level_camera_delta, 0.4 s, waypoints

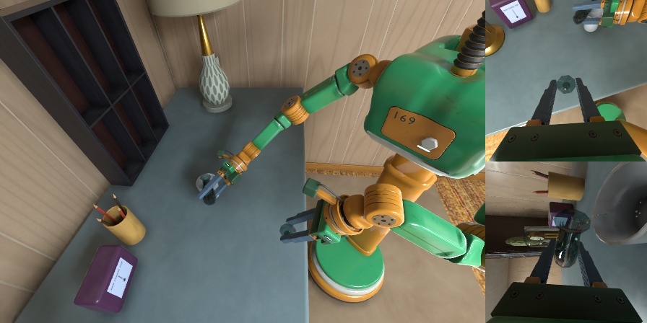R -184 604 409, -71 23 -67, 17 97 16, 41. L 62 503 238, -56 80 23, 40 2 92, 38. Camera 1490, -7 73 68, 100 10 0

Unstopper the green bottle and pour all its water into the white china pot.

R498495502491502493490 L500500500500500500462
